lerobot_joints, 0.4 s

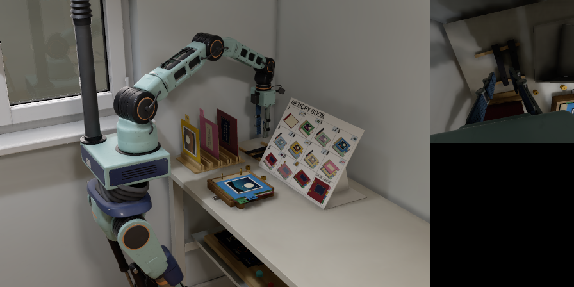R joints -18 63 1 54 -1 63 15, 656 211 98, -1 0 -100, 7 -100 0, 38. Torso joints 399. Base. Camera -586 -1681 954, 44 82 -37, 88 -48 -1
{"j1.pos": -17.9, "j2.pos": 62.9, "j3.pos": 1.5, "j4.pos": 54.3, "j5.pos": -1.3, "j6.pos": 63.3, "j7.pos": 15.1, "grip.pos": 28, "t1.pos": 399.4, "forward.pos": 0.0, "left.pos": 0.0, "turn_left.pos": 0.0}

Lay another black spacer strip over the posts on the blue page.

{"j1.pos": -18.4, "j2.pos": 65.9, "j3.pos": 1.2, "j4.pos": 54.3, "j5.pos": -1.5, "j6.pos": 60.0, "j7.pos": 15.6, "grip.pos": 28, "t1.pos": 399.4, "forward.pos": 0.0, "left.pos": -0.1, "turn_left.pos": 0.0}
